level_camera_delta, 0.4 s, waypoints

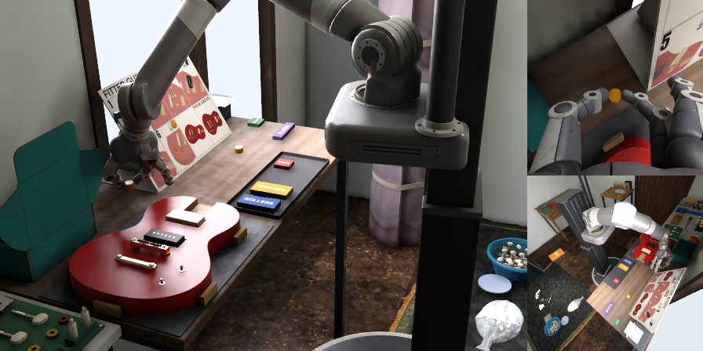R -358 783 1564, -25 89 39, 85 2 52, 20, tips 0 -23 175, 30 96 176, 0 20 177, -30 96 176. Base. Camera 855, -1 45 89, 100 3 0

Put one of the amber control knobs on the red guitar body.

R559477452482472509485t500510497i500500500m500487495r500500500 B500500500
